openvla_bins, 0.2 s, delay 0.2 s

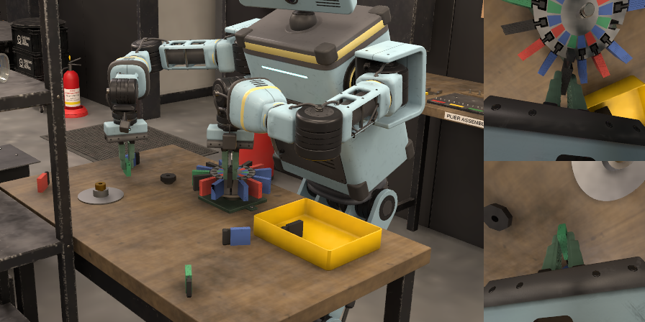R -321 9 1921, -2 95 32, -93 10 -35, 11. L -29 32 1697, -2 95 32, 100 4 -6, 11. Base. Camera 682, 2 -95 -32

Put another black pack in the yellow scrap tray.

128 128 128 128 128 128 0 144 131 108 126 157 138 0 128 128 128
